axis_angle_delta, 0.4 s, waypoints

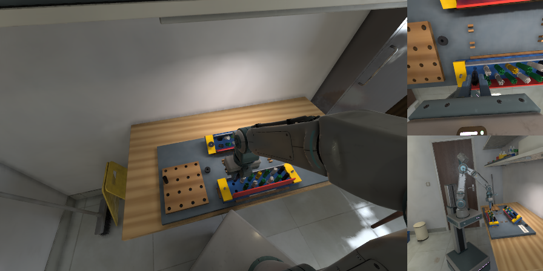R 260 266 124, 0 0 -100, 81 -59 0, 16. Base. Head 40 50. Camera -18 200 670, 49 41 -77, 64 -77 0

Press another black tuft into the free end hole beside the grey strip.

position: 0.0 0.1 -1.4; rotation: -0.01 -0.17 -0.99 0.1; gripper: 0.0
base: 0.0 0.0 0.0
